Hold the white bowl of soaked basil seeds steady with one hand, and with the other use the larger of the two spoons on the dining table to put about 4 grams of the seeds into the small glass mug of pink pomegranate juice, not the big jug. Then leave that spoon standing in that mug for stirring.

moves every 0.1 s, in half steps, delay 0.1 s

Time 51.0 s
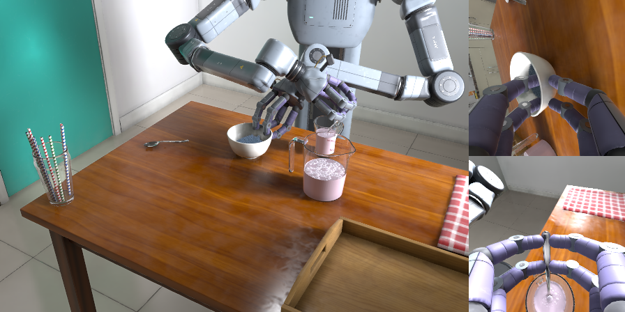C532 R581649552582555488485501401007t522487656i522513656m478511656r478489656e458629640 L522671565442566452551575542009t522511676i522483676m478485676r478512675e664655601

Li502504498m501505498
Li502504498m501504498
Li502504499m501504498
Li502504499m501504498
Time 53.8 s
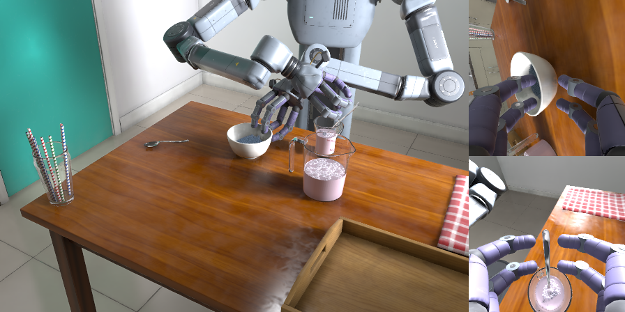C532 R577646553582555488485501401031t522475656i522525656m478525656r478475656e456628642 L522671565442566452551575542035t522527676i522473676m478474676r478526676e664655601

R465470496
R466462482 L505492503
R465454468 L508484507
R467448457 L513474510
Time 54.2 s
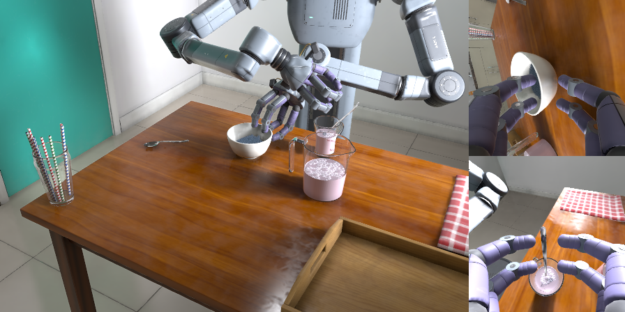C532 R569639551582555488485501401031t522475656i522525656m478525656r478475656e454625644 L522670565442566452551575542035t522527676i522473676m478474676r478526676e664655601

R467444450 L515466514
R468444448 L518462517
R473448451 L516458516
R478460462 L511456516
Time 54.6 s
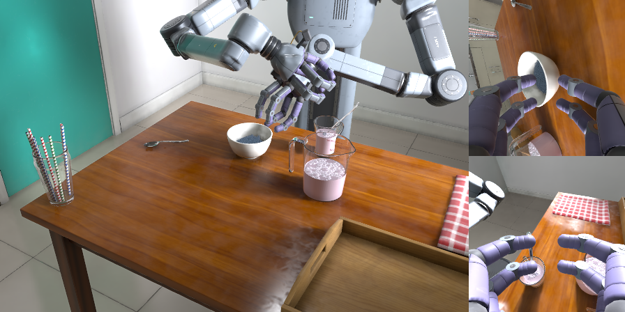C532 R562628541583555488485501401031t522475656i522525656m478525656r478475656e455621637 L525663568441566452551576541035t522527676i522473676m478474676r478526676e666655601

R486472473 L508456514e493492489
R492486486 L505462512
L502472508
L501486505
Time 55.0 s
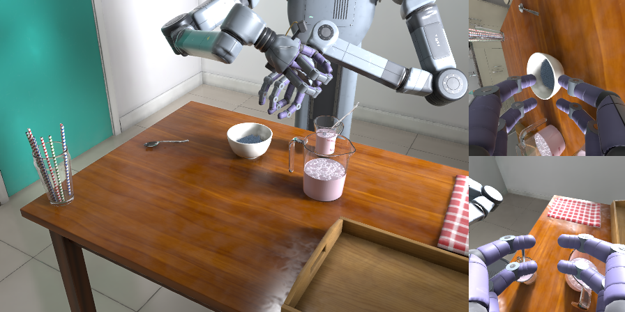C532 R558621535583555488485501401031t522475656i522525656m478525656r478475656e457618632 L527654571441566452551576541035t522527676i522473676m478474676r478526676e665653599

hold
hold
hold
hold
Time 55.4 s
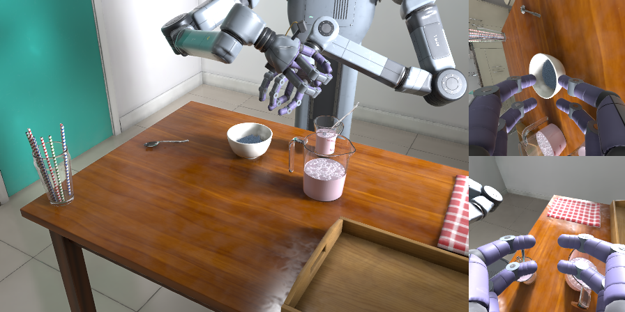C532 R558621535582555488485501401031t522475656i522525656m478525656r478475656e457618632 L528653571442566452551575542035t522527676i522473676m478474676r478526676e664653598

hold
hold
hold
hold
